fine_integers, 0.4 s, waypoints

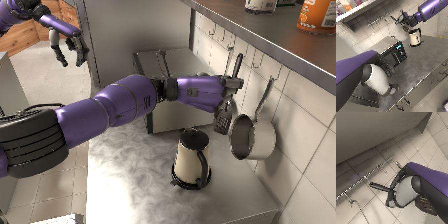R 1185 -40 408, 92 36 -16, 39 -90 19, 0, tips 28 62 196, 31 98 198, 12 79 110, -17 75 98, -39 73 89. L 519 451 351, 0 -18 -98, -98 21 -4, 46, tips 26 -46 218, 41 -118 220, 11 -118 220, -17 -71 116, -37 -68 104. Camera 728 -747 829, 20 78 -59, 97 -25 0
118532,-4019,40798,-22140,-6539,-19537,0,2848,6244,19565,3115,9838,19777,1160,7881,10999,-1734,7533,9788,-3858,7297,8898,51878,45058,35058,19000,-23522,2100,4576,2646,-4601,21802,4106,-11791,21977,1110,-11803,21957,-1722,-7053,11560,-3718,-6817,10432

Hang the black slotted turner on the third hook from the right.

118900,-1880,39879,-20808,-3622,-20066,0,3349,8043,18686,3314,8626,19186,1160,7891,11003,-1759,7576,9728,-3777,7268,8933,51867,45090,35025,18984,-23514,2111,4553,2659,-4605,21805,4104,-11795,21975,1108,-11805,21954,-1729,-7087,11502,-3683,-6815,10450
